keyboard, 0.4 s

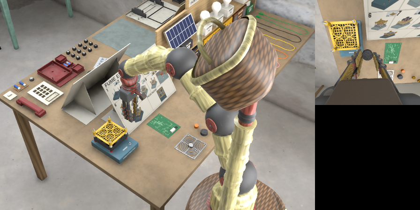R -124 1347 1303, 1 100 1, 62 -1 78, 36. Base. Camera 2323, 0 70 71, 100 0 0

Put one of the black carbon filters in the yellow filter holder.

> a65 f6 s31 x11
